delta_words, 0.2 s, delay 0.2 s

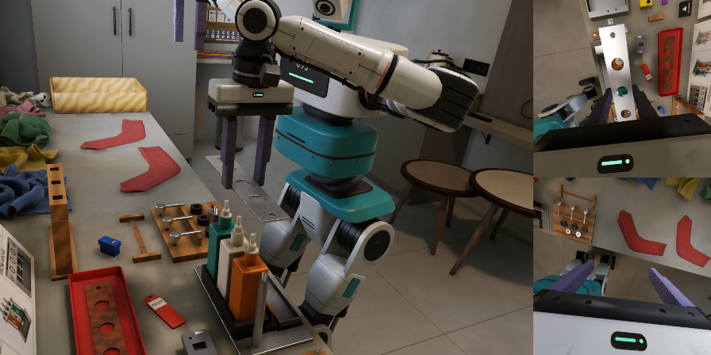R -197 167 1264, 0 100 0, -54 0 84, 128. L -8 308 695, -1 100 0, -91 -1 -42, 47. Base. Camera 1362, 4 40 92, 99 -10 0

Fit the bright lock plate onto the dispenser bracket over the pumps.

R left 1 L left 1 down 20 close 10 B500500500
